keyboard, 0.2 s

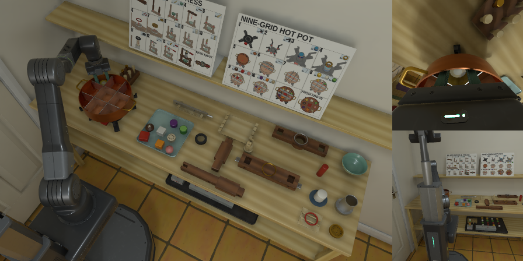R -473 1199 1052, 4 99 -14, 95 0 32, 41. Base. Camera 1336, 0 85 53, 100 0 0

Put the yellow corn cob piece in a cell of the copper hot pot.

> a1 f5 s1 z15
